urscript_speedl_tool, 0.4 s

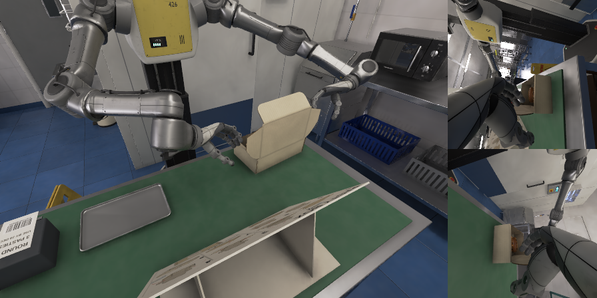R 18 413 504, 70 71 -4, 23 -17 96, 64, tips 12 11 134, 25 91 136, 7 91 135, -11 92 131. L 396 411 736, -27 71 -65, 96 17 -21, 64, tips 12 -11 134, 24 -91 135, 7 -91 135, -11 -92 131. Base. Camera 1420, -1 62 78, 100 2 0

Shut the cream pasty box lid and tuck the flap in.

speedl(in_tool([-0.041, 0.064, 0.052, 0.00, 0.00, 0.03]), a=5) # right
rq_move(98) # right
set_thumb([0.000, 0.000, 0.000]) # right
set_index([0.000, 0.000, 0.000]) # right
set_middle([0.000, 0.000, 0.000]) # right
set_ring([0.000, 0.000, 0.000]) # right
speedl(in_tool([-0.038, -0.068, 0.053, 0.00, 0.00, 0.00]), a=5) # left
rq_move(97) # left
set_thumb([0.000, 0.000, 0.000]) # left
set_index([0.000, 0.000, 0.000]) # left
set_middle([0.000, 0.000, 0.000]) # left
set_ring([0.000, 0.000, 0.000]) # left
set_base([0.000, 0.000, 0.000])
